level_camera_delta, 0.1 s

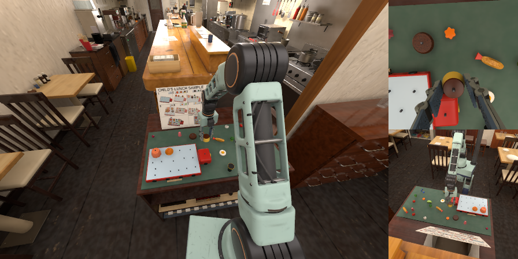R 73 602 534, 1 100 0, 94 -1 35, 45. Base. Camera 707, 0 71 70, 100 0 0

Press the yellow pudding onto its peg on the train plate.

R455501476500498500490 B500500500
